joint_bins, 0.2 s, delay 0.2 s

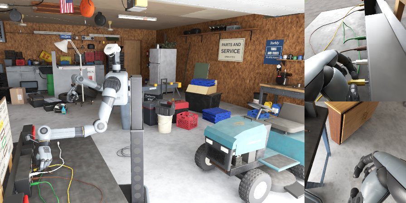R joints 16 57 -7 126 67 -100 49, 470 -256 1126, -41 21 -89, 91 -1 -42, 11, tips 17 27 107, 26 65 109, 6 44 75, -13 40 67. L joints 10 19 17 78 -20 -90 126, 467 594 921, 36 18 -91, 69 -71 14, 0, tips 14 -35 107, 25 -56 109, 6 -45 63, -14 -43 56. Torso joints 804. Base. Camera -83 1728 1597, -9 -97 -24, -100 9 1

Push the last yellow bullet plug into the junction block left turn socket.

128 128 128 128 128 128 128 28 128 128 128 128 128 128 128 128 128 128 128 128 127 128 128 129 128 128 128 1 128 128 128 128 128 128 128 128 128 128 128 128 128 128 128 128
